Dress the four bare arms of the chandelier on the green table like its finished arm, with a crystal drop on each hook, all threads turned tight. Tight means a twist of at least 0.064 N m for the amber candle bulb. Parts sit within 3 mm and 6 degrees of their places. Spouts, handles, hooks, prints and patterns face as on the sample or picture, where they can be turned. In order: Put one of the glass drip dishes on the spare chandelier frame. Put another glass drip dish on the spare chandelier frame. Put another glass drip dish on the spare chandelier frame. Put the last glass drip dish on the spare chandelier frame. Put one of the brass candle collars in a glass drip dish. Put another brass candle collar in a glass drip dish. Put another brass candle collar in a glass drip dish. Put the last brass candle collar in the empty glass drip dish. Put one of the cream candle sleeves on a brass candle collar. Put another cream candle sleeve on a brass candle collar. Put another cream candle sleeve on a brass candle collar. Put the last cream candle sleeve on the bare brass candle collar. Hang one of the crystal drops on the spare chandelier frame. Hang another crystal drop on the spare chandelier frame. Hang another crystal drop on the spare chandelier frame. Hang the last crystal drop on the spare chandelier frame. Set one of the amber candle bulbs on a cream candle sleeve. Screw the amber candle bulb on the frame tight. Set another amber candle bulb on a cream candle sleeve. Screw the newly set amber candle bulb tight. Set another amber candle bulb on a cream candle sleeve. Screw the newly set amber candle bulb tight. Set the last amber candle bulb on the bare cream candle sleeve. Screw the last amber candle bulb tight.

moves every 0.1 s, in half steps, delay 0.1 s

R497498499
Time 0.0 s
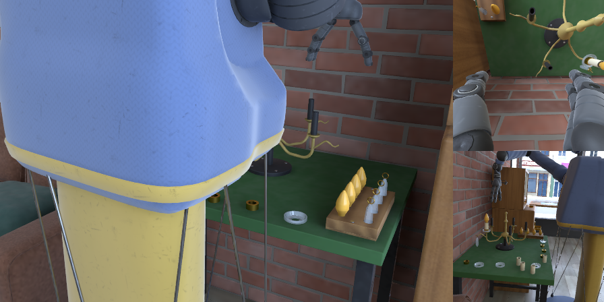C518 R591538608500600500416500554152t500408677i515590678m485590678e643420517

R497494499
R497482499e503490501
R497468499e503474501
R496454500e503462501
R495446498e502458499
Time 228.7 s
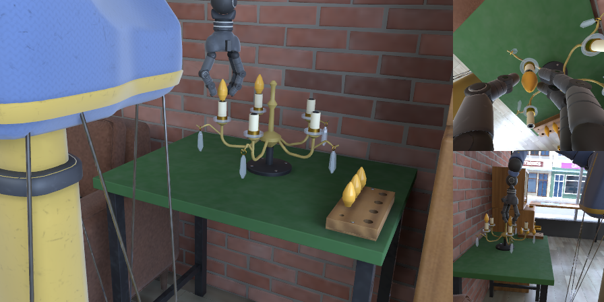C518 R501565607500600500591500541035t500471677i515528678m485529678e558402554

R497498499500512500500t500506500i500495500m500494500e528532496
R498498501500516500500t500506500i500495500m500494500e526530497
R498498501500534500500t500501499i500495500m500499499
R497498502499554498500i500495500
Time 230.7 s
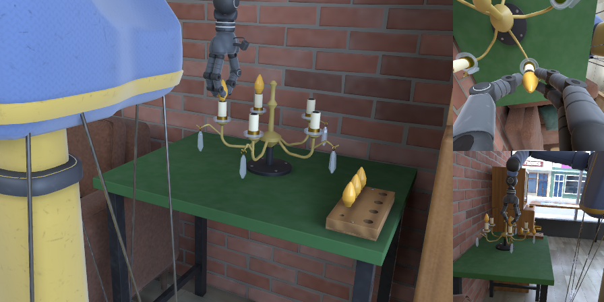C518 R503565608500600500429500430021t500478677i515520677m485522678e580432548

R498498497500598500500e512524493
R496498498500600500500
R495498496500600500500
R495498498499600498500e509534500
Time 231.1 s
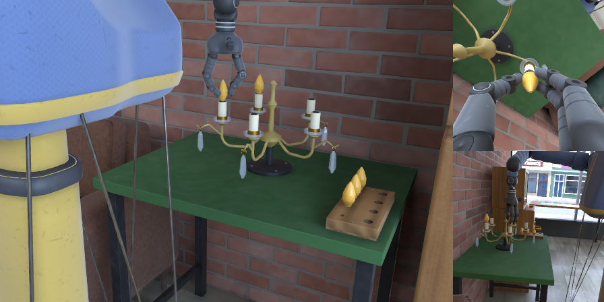C518 R503565607500600500400500493021t500478677i515520677m485523678e582436547

R495498498499600498500
R495498498499600498500e508526498
R495498498500600500500
R495498498500600500500e509524495
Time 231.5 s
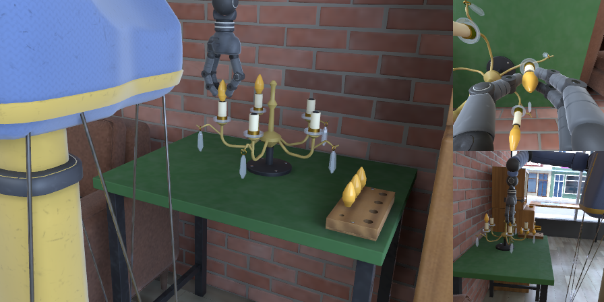C518 R502565607500600500421500561021t500478676i515520678m485523678e583442547

R496498500500602500500
R494498501499592498500e499508503
R496498500499574498500e491470505
R496498500500548500500e489460504
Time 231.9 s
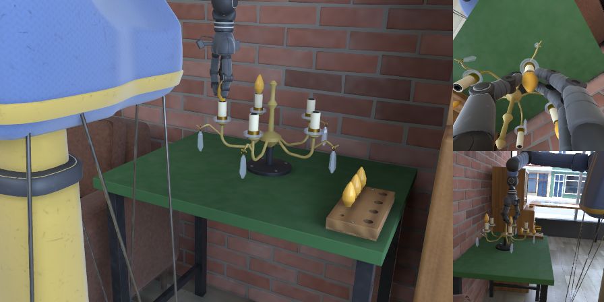C518 R502565607500600500481500598021t500478677i515520677m485523678e584446547

R497498499500522500500
hold
hold
Rt500507498i500496499m500492498
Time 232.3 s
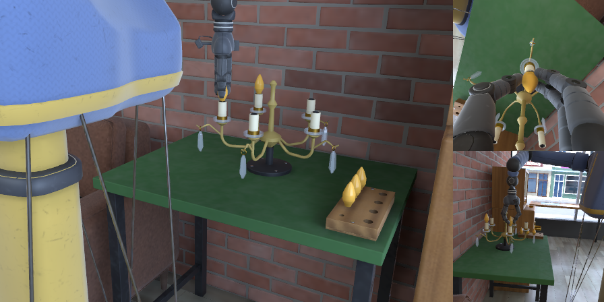C518 R502565607500600500503500600021t500478677i515520677m485522678e582441547

R497498499500496500500t500502499i500499499m500497499
R497498499500486500500t500499500i500501500m500501500
R497498499500474500500t500498500i500502500m500502500
R499498498500452500500t500497500i500503500m500504500e495488503
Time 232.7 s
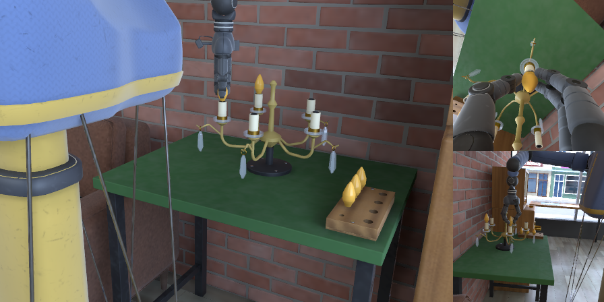C518 R502565607500600500496500600024t500476677i515521677m485523678e582440547

R499498498500430500500t500496500i500505500m500505500
R499498498500412500500t500495500i500506500m500505500e494474501
R499498498500404500500m500502500
R498496501500400500500i500502501e492474502
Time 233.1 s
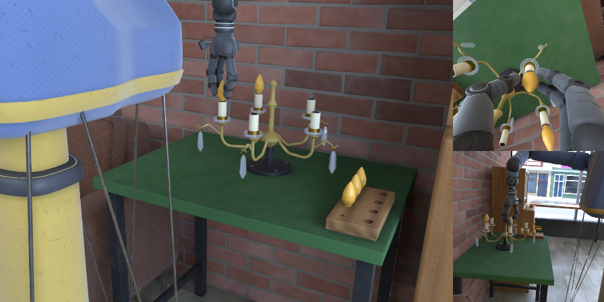C518 R502566607500600500445500584034t500472677i515527678m485529678e581436548

R500496500500400500500
R500498500500400500500e491470500
R500498500500400500500
R499496503500400500500e489470501
